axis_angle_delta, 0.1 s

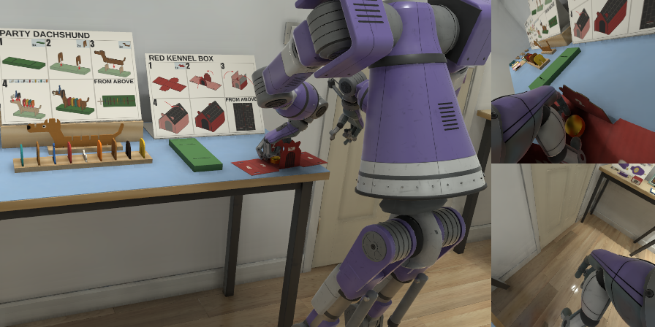R 466 -288 49, 16 35 -92, 8 -94 -34, 39, tips 15 9 116, 15 84 116, 6 43 74, -10 40 66. L 469 -29 4, -2 -4 -100, -51 -86 5, 28, tips 16 -17 107, 16 -76 108, 6 -44 71, -10 -41 64. Base. Camera -802 951 578, 78 -53 -34, -53 -84 9

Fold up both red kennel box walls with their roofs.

right position: 0.0 0.0 0.0; gripper: 4.0; thumb: 0.0 0.0 0.0; middle: 0.0 0.0 0.0; ring: 0.0 0.0 0.0
left position: 0.0 0.0 0.3; gripper: 2.8; thumb: 0.0 0.0 -0.1; index: 0.0 0.0 0.0; middle: 0.0 0.1 0.2; ring: 0.0 0.0 0.1
base: 0.0 0.0 0.0
